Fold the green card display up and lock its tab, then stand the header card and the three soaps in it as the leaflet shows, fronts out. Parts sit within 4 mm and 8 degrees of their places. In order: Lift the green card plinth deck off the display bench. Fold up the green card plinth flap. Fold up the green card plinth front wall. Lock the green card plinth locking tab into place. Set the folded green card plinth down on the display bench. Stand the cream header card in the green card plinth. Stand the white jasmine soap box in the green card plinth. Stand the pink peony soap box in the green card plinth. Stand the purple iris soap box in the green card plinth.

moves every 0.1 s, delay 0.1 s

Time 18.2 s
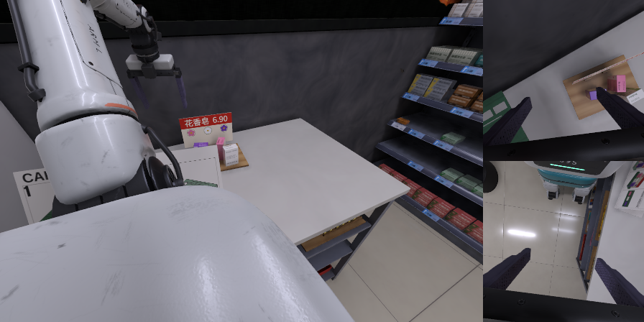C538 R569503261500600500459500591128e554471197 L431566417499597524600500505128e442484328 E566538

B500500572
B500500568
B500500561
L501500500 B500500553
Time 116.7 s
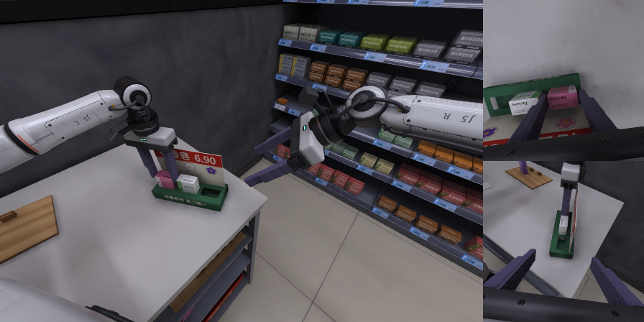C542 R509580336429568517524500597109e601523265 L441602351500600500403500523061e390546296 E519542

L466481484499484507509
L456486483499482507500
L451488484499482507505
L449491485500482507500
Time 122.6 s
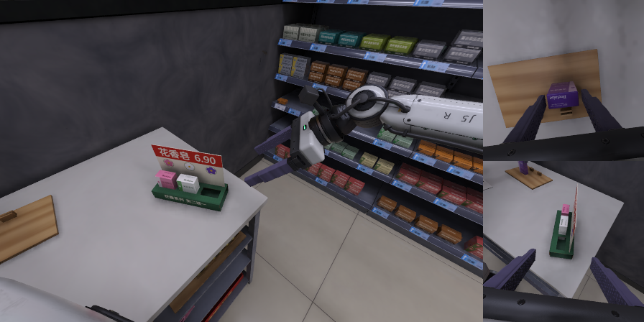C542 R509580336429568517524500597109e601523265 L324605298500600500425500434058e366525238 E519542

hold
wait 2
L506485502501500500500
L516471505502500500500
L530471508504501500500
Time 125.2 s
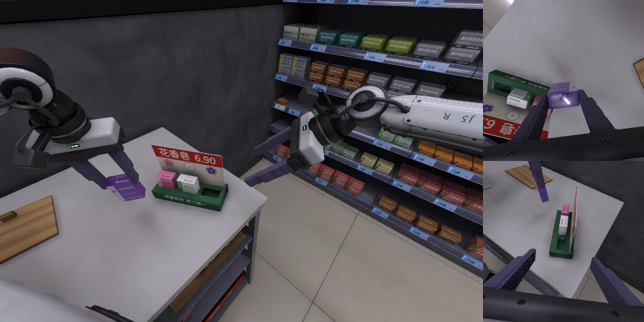C542 R509580336429569518524500597109e601523265 L433583327498598521402502478057e375535277 E519542

L550492514500513503500
L550492514500513503500e541509549
L550493514500514503500e541498542
L550494515499514503500e541485536
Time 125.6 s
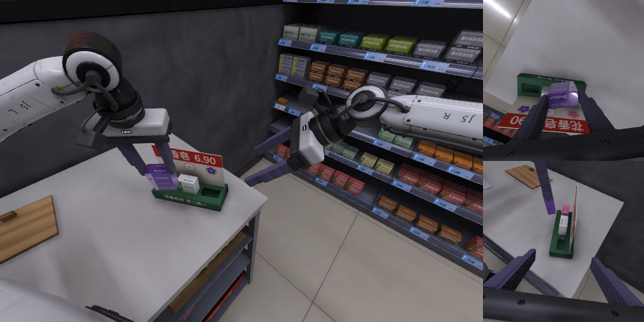C542 R509580336429569518524500597109e601523265 L455580333497598520400497498057e393539300 E519542

L548496515499514503500e540480530
Re500500500 L541503513499513503500e532481521
L531512509499511502500e523490513
L516521505500507501500
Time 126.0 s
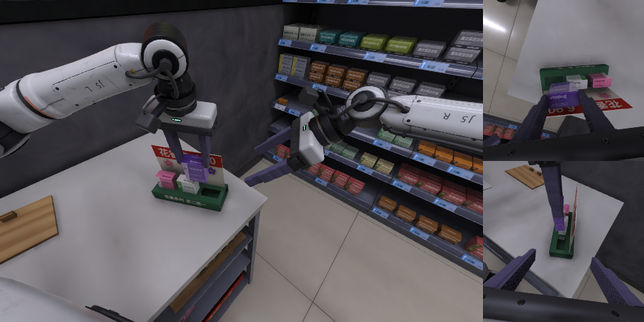C542 R509580336429568517524500597109e601523265 L475580339495598519402491518057e408532310 E519542

L505528502
L500531500
L499528499500500499500
L500517499
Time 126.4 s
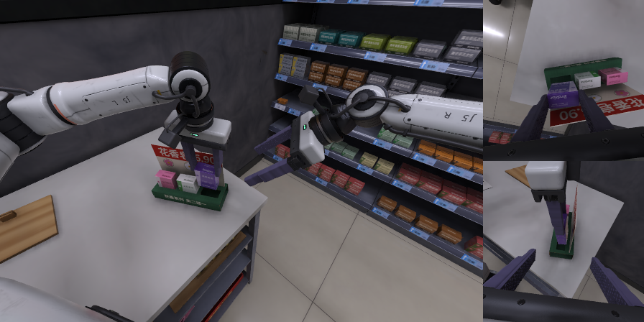C542 R509580336429568517524500597109e601522265 L477592340495598519403491522057e408537310 E519542

L500505500
hold
hold
L499503500500498500500
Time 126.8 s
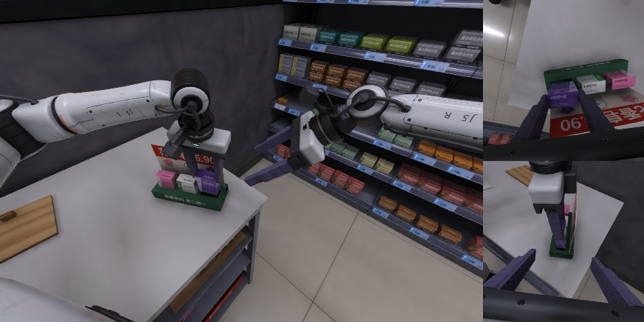C542 R509580336429568517524500597109e601522265 L477595340496598519403491522057e408538310 E519542

L500507500499497500500
L501506498
L502503497
hold
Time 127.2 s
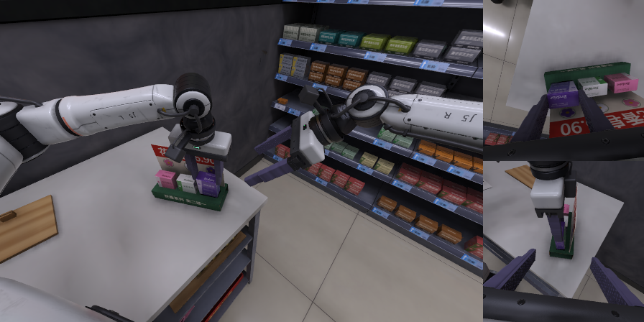C542 R509580336429568517524500597109e601522265 L478597340495598518402492520057e408539310 E519542

L501501499499500499500
L500502502495500499500
L499503505492501498500
L498505506492501498500
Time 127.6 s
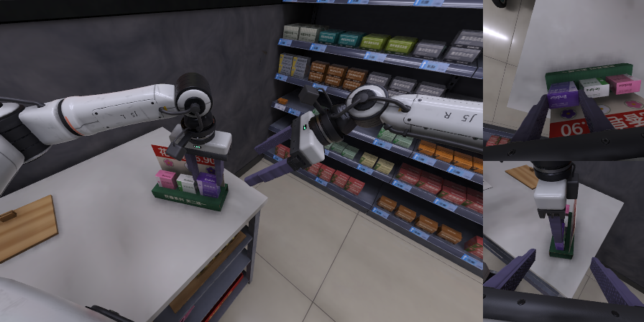C542 R509580336429568517524500597109e601522265 L478598340497599511402495521057e408539310 E519542

L499505506494500498500
hold
L500500501
L500500500500500500500
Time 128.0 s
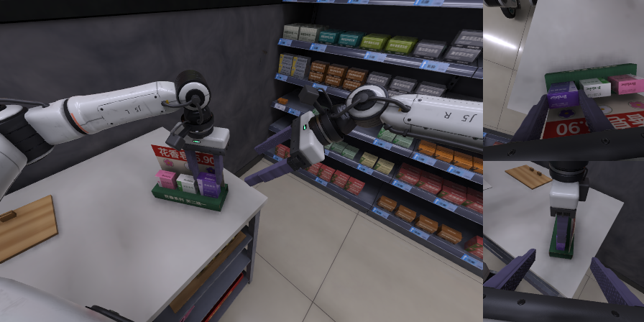C542 R509580336429568517524500597109e601522265 L477600342499600506402498521057e409540310 E519542

hold
L500501500
L499506500498500500500
L499512501497500500500
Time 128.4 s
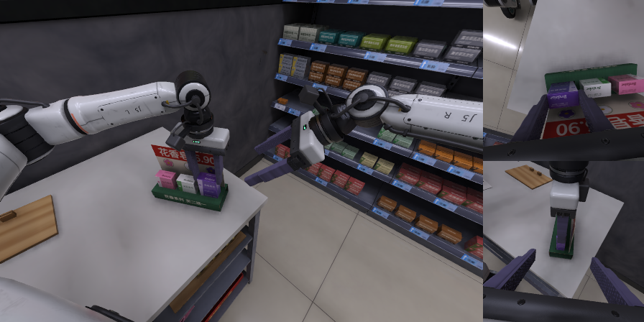C542 R509580336429568517524500597109e601522265 L477601342499600504402498521057e409540310 E519542

L499515502496500499500
L500514501497500499510
L501508500498500499504
L501502500
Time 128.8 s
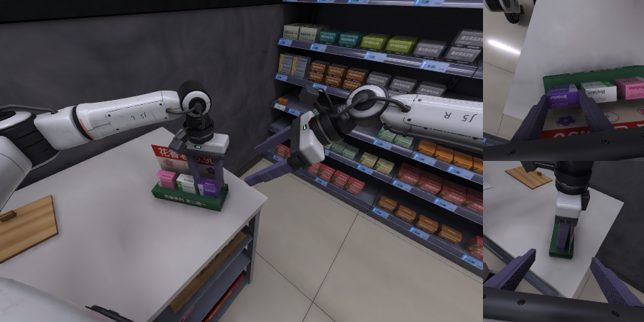C542 R509580336429568517524500597109e601522265 L477607342500600499402500521057e410543310 E519542

hold
hold
hold
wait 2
L500486500
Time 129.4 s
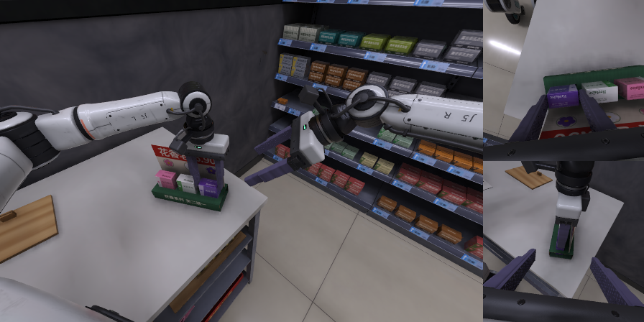C542 R509580336429568517524500597109e601522265 L477606343500600499402500521061e409543310 E519542

L499472498500500500505
L497466490
L494467480500500501513
L492468472
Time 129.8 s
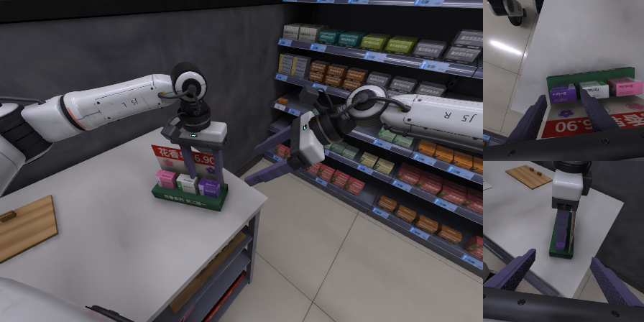C542 R509580336429568517524500597109e601522265 L476593338500600500402500521074e407538310 E519542

L490469467500500500508
L489469464
L489469464499500500507e486484491
L490470464e488477491
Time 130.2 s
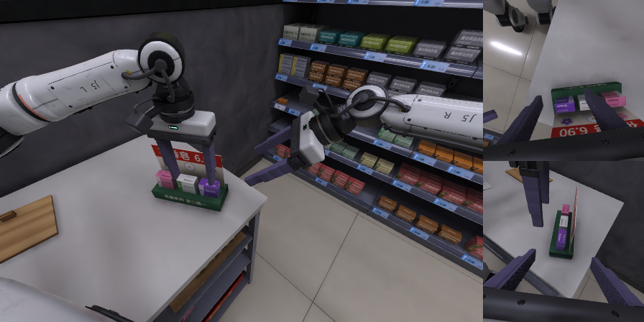C542 R509580336429568517524500597109e601523265 L471579323500600501402500521089e401532306 E519542

L491472467e491479492
L494483479
hold
hold
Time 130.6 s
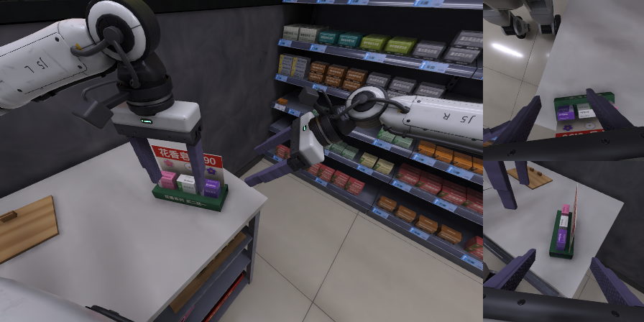C542 R509581336429568517524500597109e601523265 L469572314500600500402500521089e398527304 E519542

L500500500
hold
L500500500
hold
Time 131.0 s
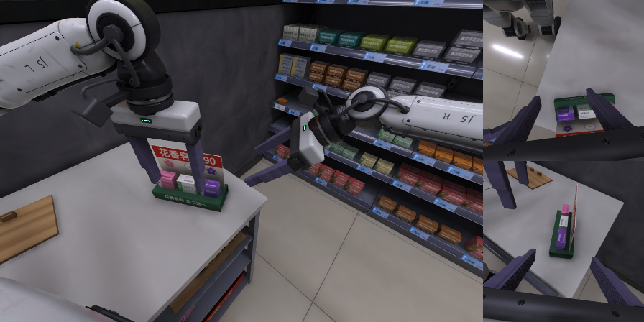C542 R509581336429568517524500597109e601523265 L469572314500600500402500521089e398527304 E519542

hold
hold
hold
hold
